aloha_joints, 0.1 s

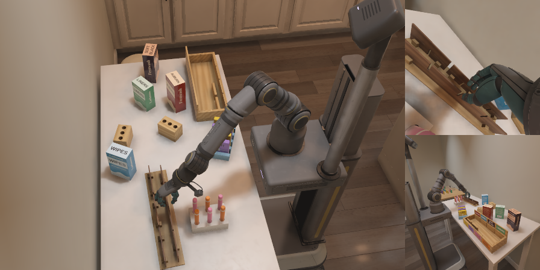R joints -20 32 7 101 -56 19 70, 540 202 85, 0 0 -100, 100 7 0, 19, tips 13 23 105, 18 55 105, 3 55 105. Torso joints 575. Base. Camera 542 996 1373, -10 -64 -76, -99 15 1
[-0.354, 0.559, 0.115, 1.770, -0.974, 0.334, 1.219, 0.24, 0.013, 0.023, 0.105, 0.018, 0.055, 0.105, 0.003, 0.055, 0.105, 0.575, 0.000, 0.000, 0.000]

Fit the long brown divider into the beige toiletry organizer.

[-0.421, 0.608, 0.035, 1.773, -1.043, 0.280, 1.320, 0.25, 0.012, 0.023, 0.104, 0.018, 0.055, 0.105, 0.004, 0.055, 0.105, 0.575, 0.000, 0.000, 0.000]
